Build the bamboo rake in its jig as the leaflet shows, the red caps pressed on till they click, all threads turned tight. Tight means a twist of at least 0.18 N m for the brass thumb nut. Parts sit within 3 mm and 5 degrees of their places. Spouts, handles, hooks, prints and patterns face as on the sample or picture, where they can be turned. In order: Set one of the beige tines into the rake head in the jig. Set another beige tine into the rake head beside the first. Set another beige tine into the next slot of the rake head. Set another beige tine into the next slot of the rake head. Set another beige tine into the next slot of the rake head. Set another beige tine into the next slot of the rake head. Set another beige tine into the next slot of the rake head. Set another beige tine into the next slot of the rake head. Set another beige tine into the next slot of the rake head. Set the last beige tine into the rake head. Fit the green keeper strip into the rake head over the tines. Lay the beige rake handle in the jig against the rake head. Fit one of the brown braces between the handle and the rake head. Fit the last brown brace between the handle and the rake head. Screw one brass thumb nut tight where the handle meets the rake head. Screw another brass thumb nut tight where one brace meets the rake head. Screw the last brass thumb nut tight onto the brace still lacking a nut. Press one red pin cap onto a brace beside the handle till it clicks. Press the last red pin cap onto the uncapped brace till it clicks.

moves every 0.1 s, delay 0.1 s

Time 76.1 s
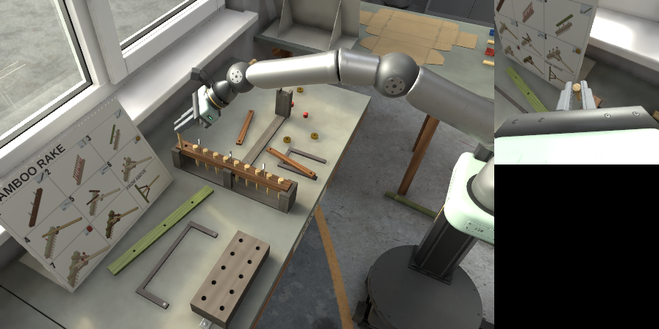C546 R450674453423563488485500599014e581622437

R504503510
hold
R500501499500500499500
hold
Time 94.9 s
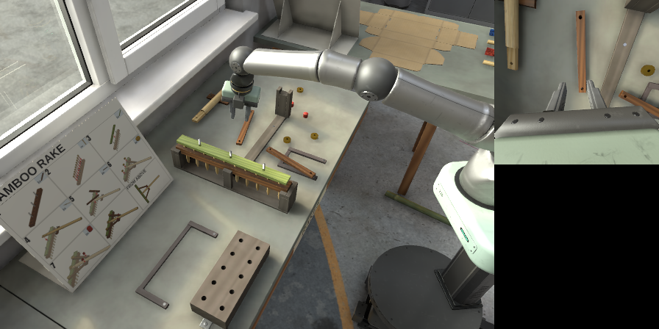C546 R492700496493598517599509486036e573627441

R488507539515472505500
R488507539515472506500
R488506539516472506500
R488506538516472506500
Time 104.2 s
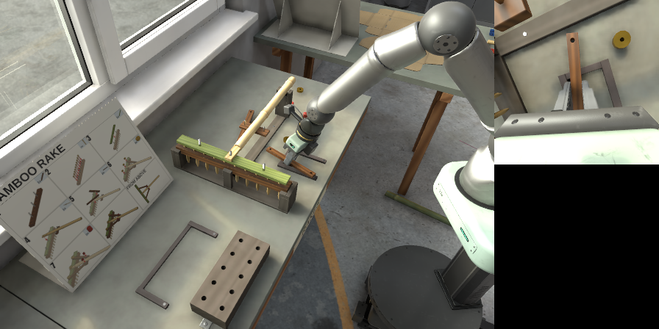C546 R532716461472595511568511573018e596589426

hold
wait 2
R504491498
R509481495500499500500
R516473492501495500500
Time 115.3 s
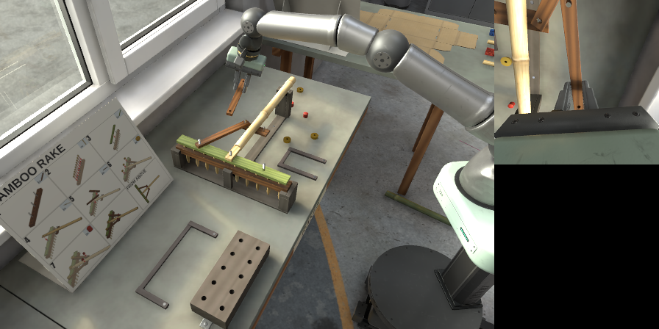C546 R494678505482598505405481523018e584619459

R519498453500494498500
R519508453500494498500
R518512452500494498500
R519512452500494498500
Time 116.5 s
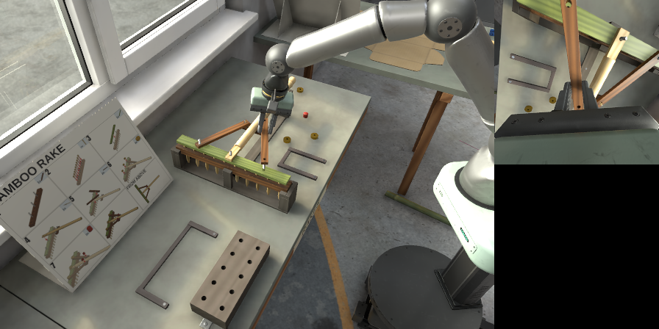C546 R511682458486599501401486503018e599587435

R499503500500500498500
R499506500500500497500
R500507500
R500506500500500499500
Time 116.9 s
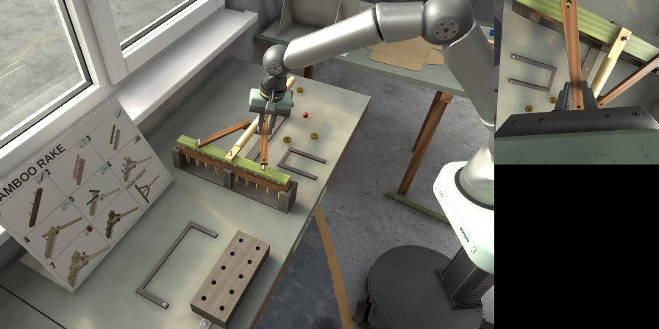C546 R511684458489599501401489503018e598589435

R500509500
R500511500
R500512500
R500512500
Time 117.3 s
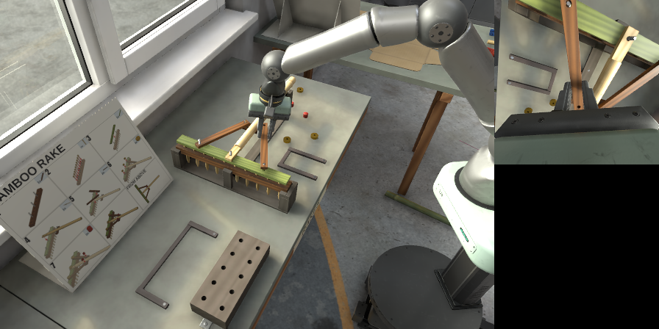C546 R511688458490599501401490503018e596590436

R500508500
hold
hold
R500500500500500500510
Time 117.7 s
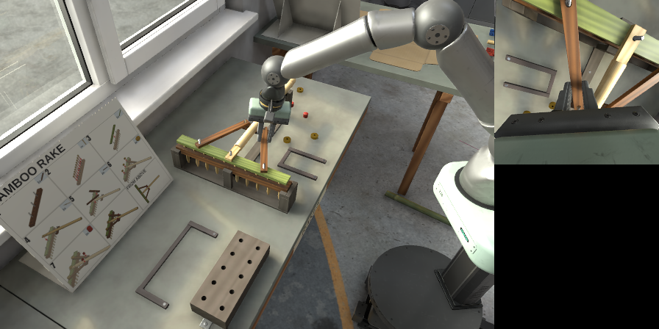C546 R511691458489599501401489503018e595591436

hold
hold
hold
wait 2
R501489503
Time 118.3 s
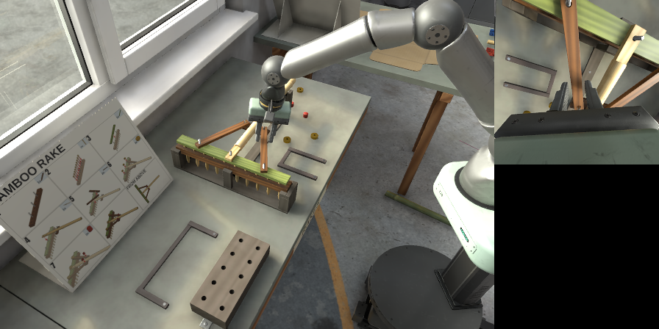C546 R511691458489599501401489503028e595591436

R503479509500500500512
R510483525500500499500
R516494541
R519499550500500499500
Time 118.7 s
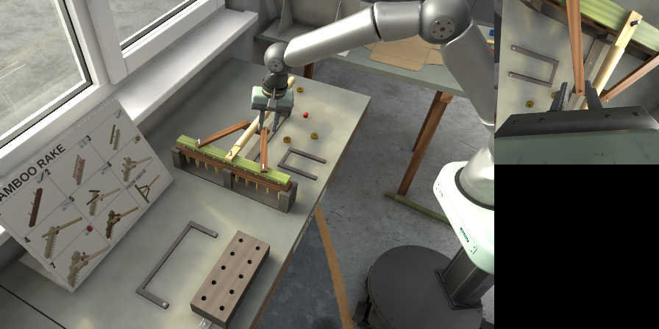C546 R514685466490600501401490503028e598589438

R519499551500499499500
R519499551500499499500
R520500552500499498500
R519500551e502507521
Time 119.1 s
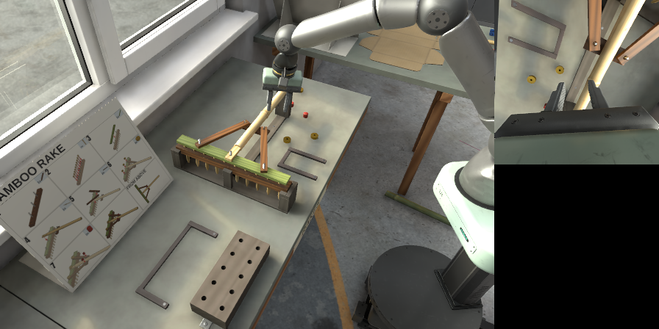C546 R522684485491600501400491502040e601590448

R519500551500500499500
R519499551500500499500
R519499551500499499500
R519499551500499499500
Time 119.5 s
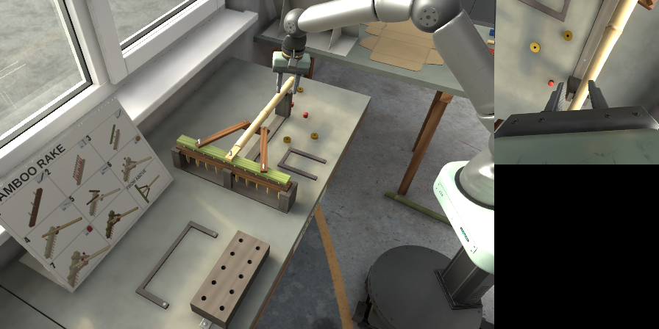C546 R532684511494600500400494502040e603594458

R520499551
R519500551500500498500
R519500551
R519502551501499499500
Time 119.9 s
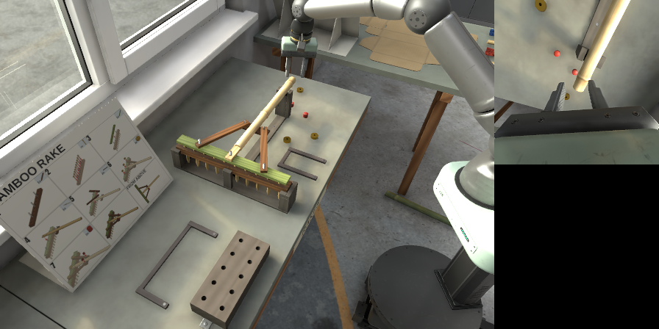C546 R540684534496600500400496501040e605601471

R519506549501499499500
R516519543500499498500
R513533536
R509544523500499499500
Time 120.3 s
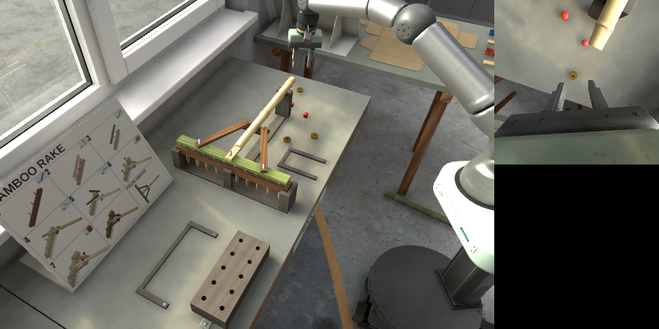C546 R548690554498600500400498499040e606615483

R504546510501499499500
R501539502501500499500
R500528500500500499500
R500514500
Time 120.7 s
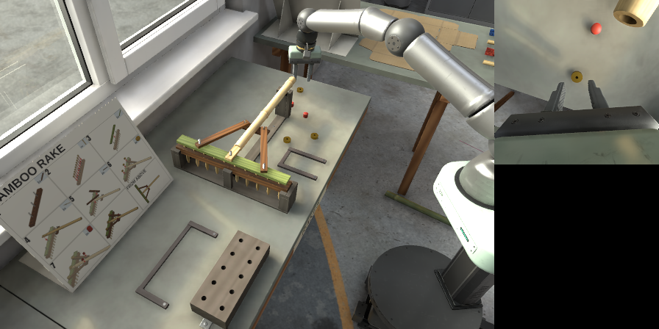C546 R550708558500600500400500498040e605627489

hold
hold
hold
R499509500
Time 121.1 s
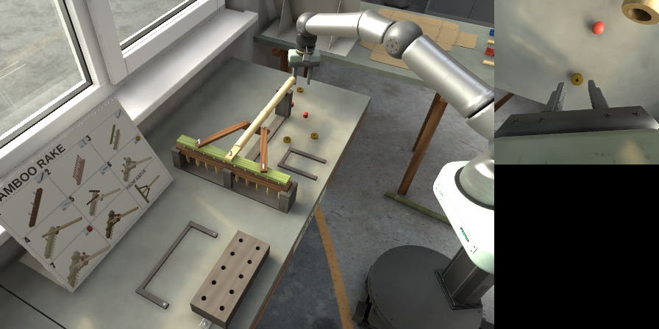C546 R550710558500600500400500498040e604629489

R500518500
R500522500
R500518500
R500510500
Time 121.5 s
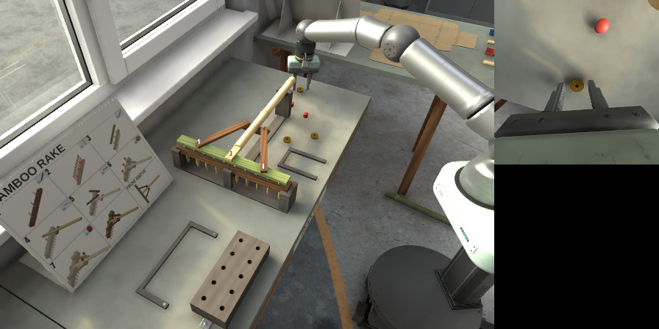C546 R550717558500600500400500498040e604632490

R500503500
hold
R500500500500500500460
hold
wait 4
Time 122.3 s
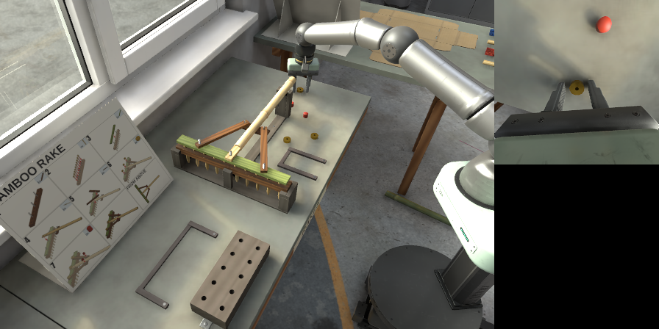C546 R550719558500600500400500498040e603633490

hold
hold
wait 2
R500488500
R500474500500499500500
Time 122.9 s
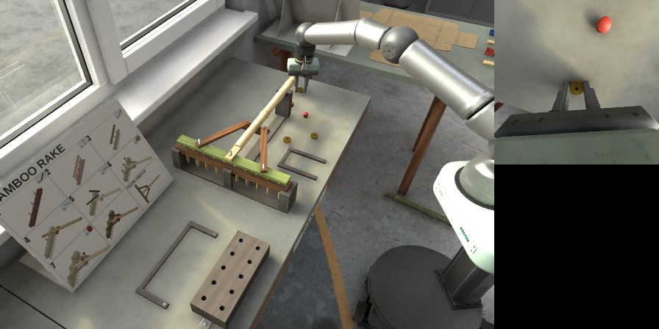C546 R550718558500600500400500498023e603633490

R500461500500498500500
R499453500500497500500
R498448497500497500500
R497449492500497500500
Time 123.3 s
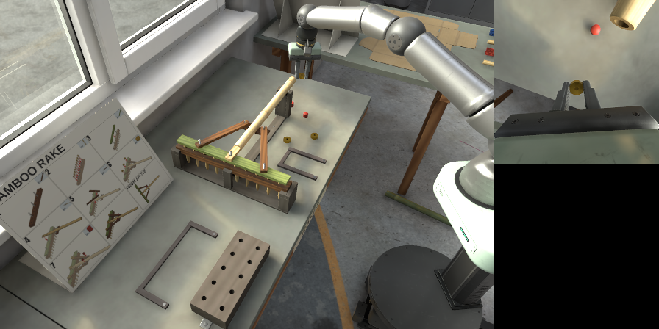C546 R550700558500600500400500495023e605626489

R490456481500496500500
R484465469500496500500e494472478
R479479460500496499500
R477490455500496499500
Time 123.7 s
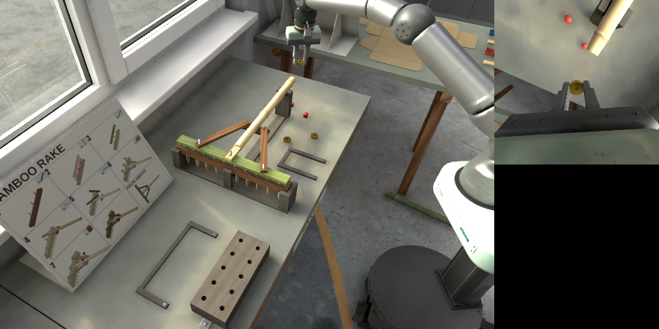C546 R545682548500600501401500489023e605614482

R476496453499497500500
R475497452499497500500
R475499453500497500500
R475499453500497500500
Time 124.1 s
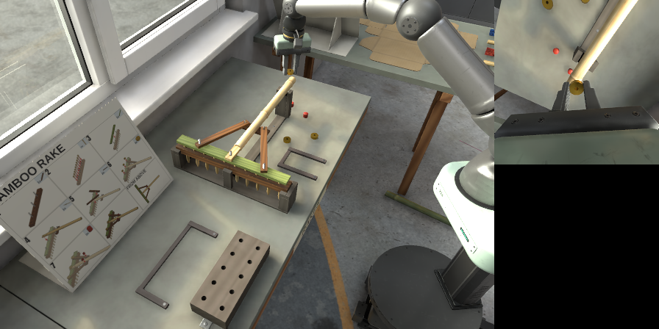C546 R533680527500600500401500484023e601605471

R476498453500496500500
R476499453500496500500
R475499453500497500500
R475498453500497500500
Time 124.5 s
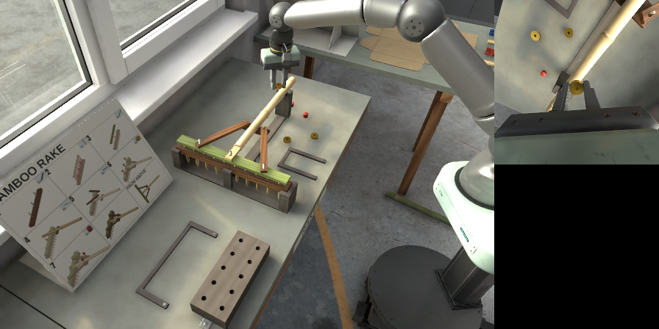C546 R523680506500600500402500479023e597600460

R475498453500497500500
R475498453499497500500
R475499453499497500500
R475499454500497500500
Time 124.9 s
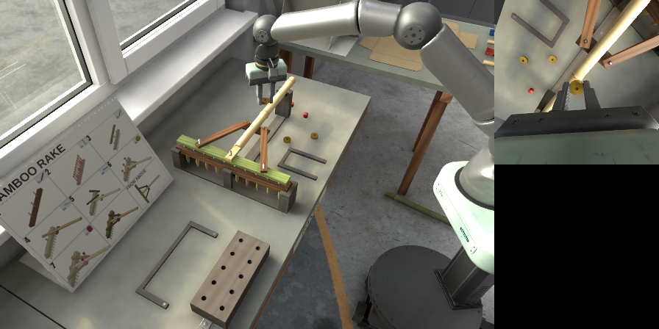C546 R511679485500600500403500474023e593600451

R476499453500497500500
R475499452500497501500
R475498452500496501500
R476498453500496500500
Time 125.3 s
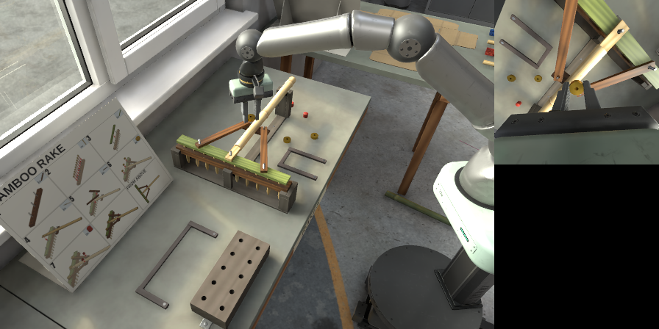C546 R500679464500600500405500470023e587603443

R477499456500497500500
R477499458500498500500
R482499466500498500500
R488500476500498500500
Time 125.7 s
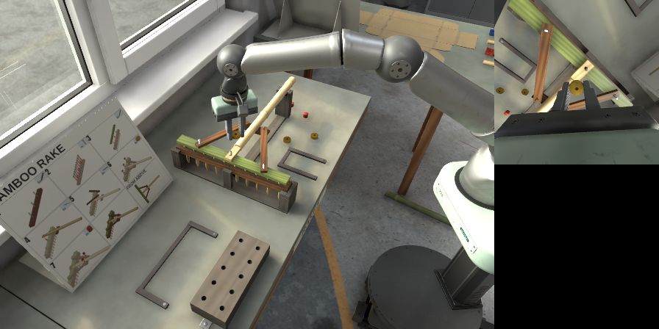C546 R490678445500600500406500465023e580610434

R494499488
hold
hold
hold
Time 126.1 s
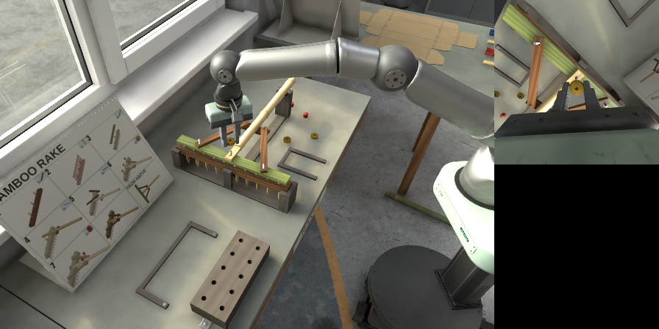C546 R488678441500600500407500464023e577614431

R500509501
R499517502
R499518502
R500514501
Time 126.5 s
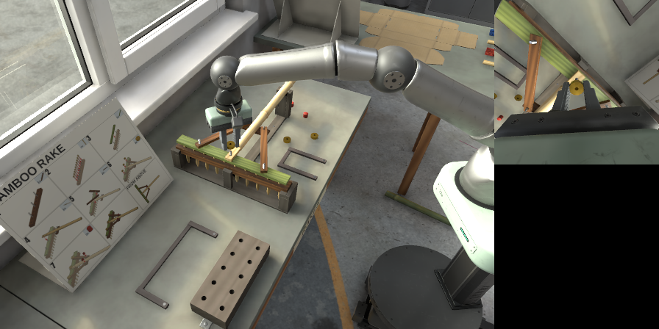C546 R487683441500600500407500464023e577615431

R500510501
R500509500
R500508500
R500507500
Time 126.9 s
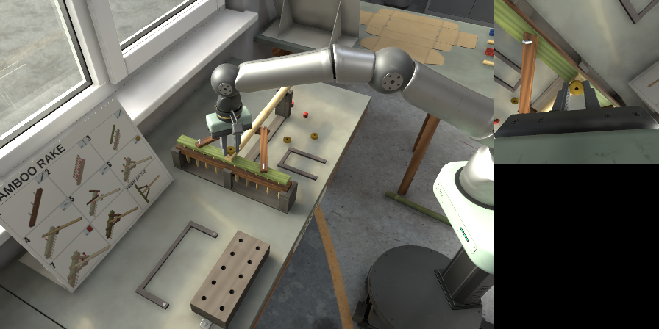C546 R487687441500600500407500464023e576616431

hold
hold
R500501500500521500500e499500494
R500501500500542500500
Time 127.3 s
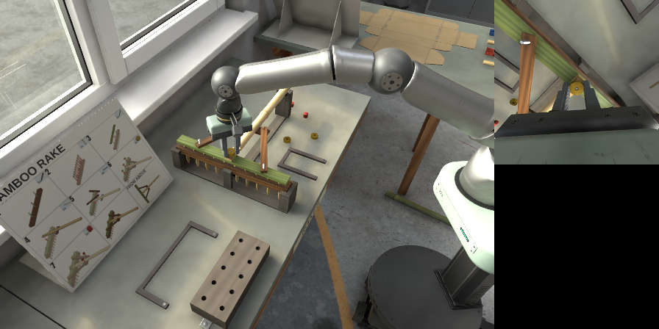C546 R487688441500600500405500468023e576616431

R500501500500549500500
R500501500500546500510
R500501500500529500504
hold
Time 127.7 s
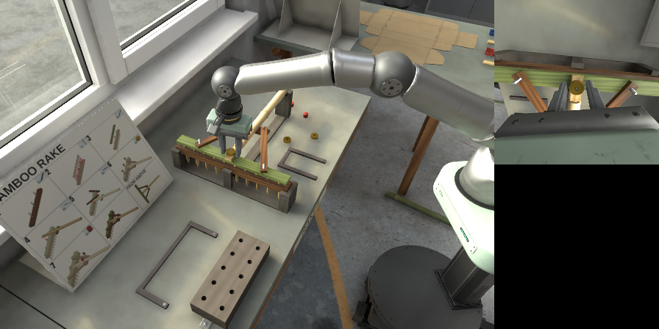C546 R487689441500600500406500535033e576616428

R502499499
R504499499
R505499505
R505500511
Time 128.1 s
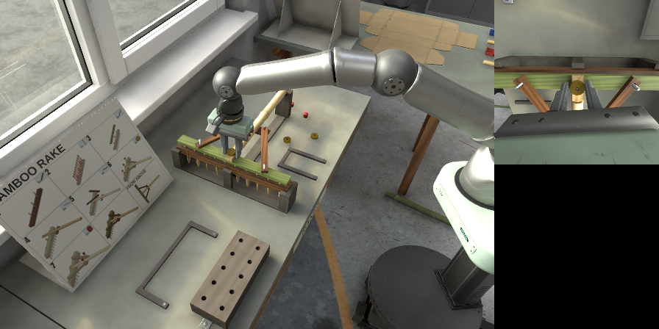C546 R488689441500600500408500538028e576615428

R501500510
R495500504
R493500495
R493500489
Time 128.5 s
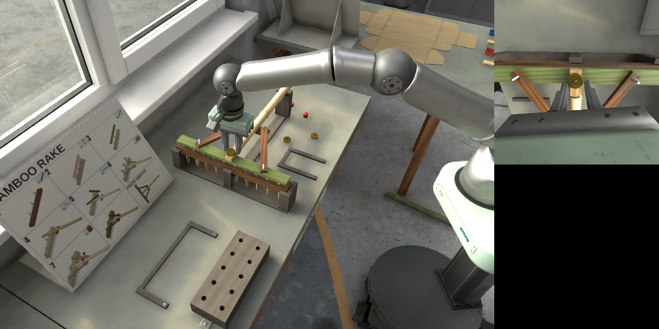C546 R488689444500600500408500538028e576615429

R492501485
R493501485
R498500490
R504500495
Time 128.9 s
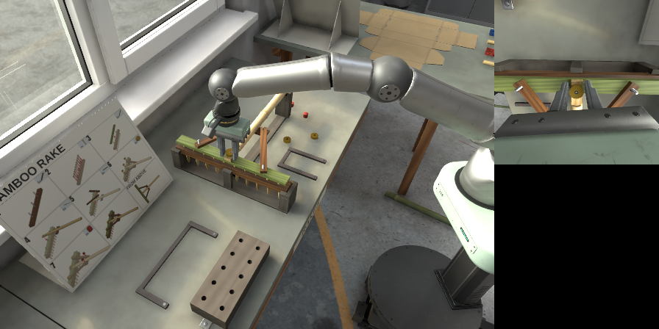C546 R486689438500600500407500538028e575618427

R507499504
R507499511
R507501515
R506500515
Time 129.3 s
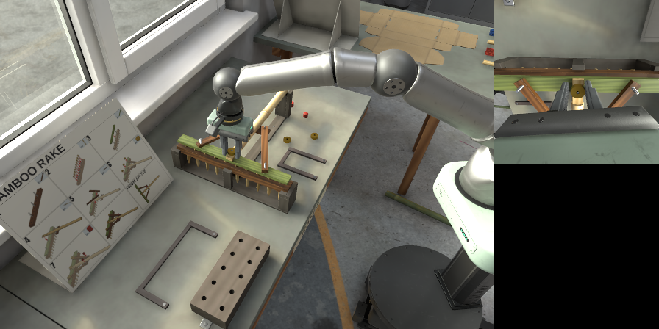C546 R488689441500600500407500538028e576615427

R501500511
R496500505
R493501496
R493500489
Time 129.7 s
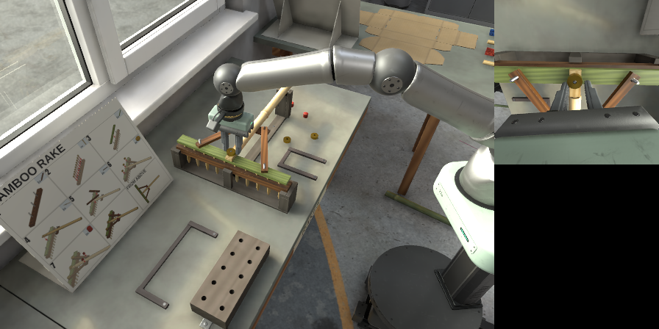C546 R488689444500600500407500538028e576615430

R493501485
R493501485
R498500489
R503500495
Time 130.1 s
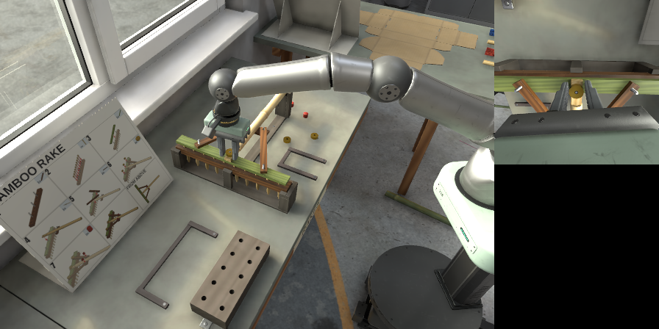C546 R486689438500600500407500538027e575618427

R507499504
R507499511
R507500515
R506500515
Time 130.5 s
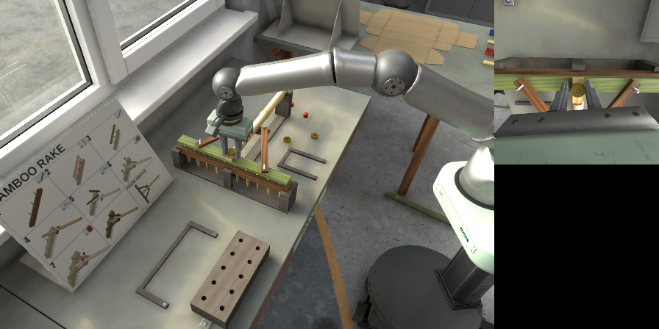C546 R488689441500600500407500538028e576615427

R502501510
R496501504
R493501496
R493500489
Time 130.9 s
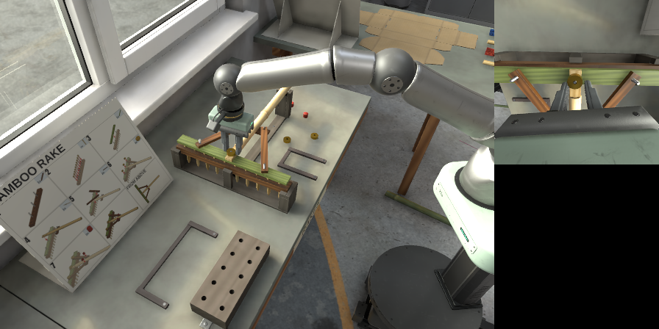C546 R488689444500600500408500538028e576615430

R492500485
R493501485
R498500490
R504500495
